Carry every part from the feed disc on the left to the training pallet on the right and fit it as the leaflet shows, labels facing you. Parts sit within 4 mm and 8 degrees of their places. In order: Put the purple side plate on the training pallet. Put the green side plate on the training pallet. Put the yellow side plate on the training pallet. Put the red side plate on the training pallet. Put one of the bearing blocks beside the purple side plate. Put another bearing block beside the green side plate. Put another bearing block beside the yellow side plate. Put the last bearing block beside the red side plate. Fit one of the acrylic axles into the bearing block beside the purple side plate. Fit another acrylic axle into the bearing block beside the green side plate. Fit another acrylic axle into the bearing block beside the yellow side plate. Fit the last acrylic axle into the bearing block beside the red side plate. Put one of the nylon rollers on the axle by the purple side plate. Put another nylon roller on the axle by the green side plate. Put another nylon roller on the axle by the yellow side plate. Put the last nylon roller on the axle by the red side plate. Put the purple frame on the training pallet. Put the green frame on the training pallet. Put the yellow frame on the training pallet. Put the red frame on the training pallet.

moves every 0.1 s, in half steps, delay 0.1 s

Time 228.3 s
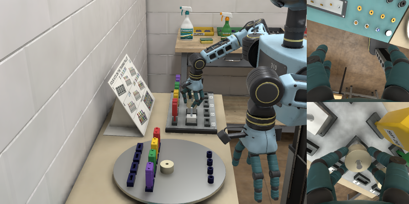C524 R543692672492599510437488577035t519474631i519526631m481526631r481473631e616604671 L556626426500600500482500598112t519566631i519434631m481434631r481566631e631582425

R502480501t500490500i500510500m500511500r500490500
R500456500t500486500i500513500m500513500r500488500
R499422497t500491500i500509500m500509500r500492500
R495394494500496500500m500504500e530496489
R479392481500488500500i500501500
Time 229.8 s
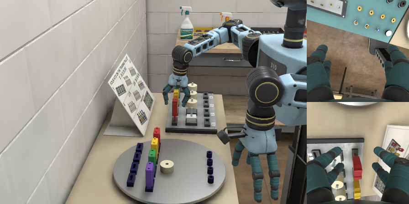C524 R520673627487599501401487501060t519461631i519538631m481539631r481462631e588604673 L555626426500600500482500598112t519566631i519434631m481434631r481566631e631582425

R497532335497418501500
R501532336497418501500e373518451
R501532336496418502500e372518436
R500532337497418501500e370518418
R495532338497418501500e376522405
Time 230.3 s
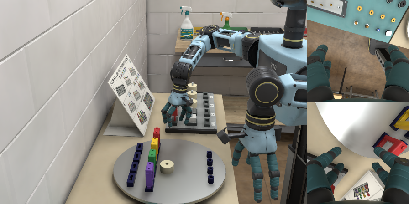C524 R519680593489599493417487445060t519461631i519538631m481539631r481462631e562608664 L555626426500600500482500598112t519566631i519434631m481434631r481566631e631582425

R487532338497418501500e383526388
R476532340496418502500e395524377
R464532344496418502500
R455530355496422502500
R455526382498434503500
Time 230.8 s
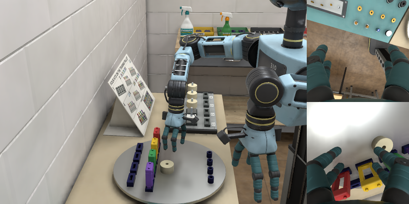C524 R515687559496599488463487408060t519461631i519538631m481539631r481462631e538613640 L555626425500600500482500598112t519566631i519434631m481434631r481566631e631582425

R460518414498450503500
R474510450498470503500
hold
hold
hold
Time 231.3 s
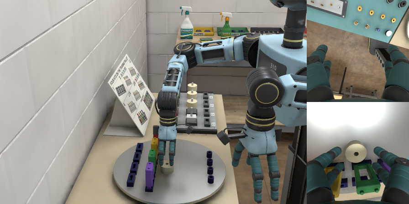C524 R509690544499599487490487401060t519461631i519538631m481539631r481462631e531616623 L555626425500600500482500598112t519566631i519434631m481434631r481566631e631582425

hold
hold
hold
hold
R501498506
hold
